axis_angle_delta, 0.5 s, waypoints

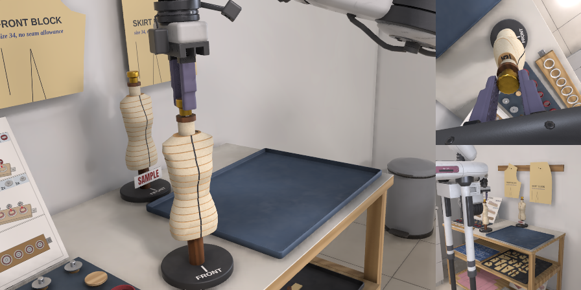R 597 421 1070, 1 0 -100, -97 25 -1, 27. Base. Camera 25 831 1213, 74 -61 -30, -65 -76 -5

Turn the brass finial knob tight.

position: 0.0 0.0 -0.1; rotation: 0.00 0.00 -1.00 53.3; gripper: 3.7
base: 0.0 0.0 0.0
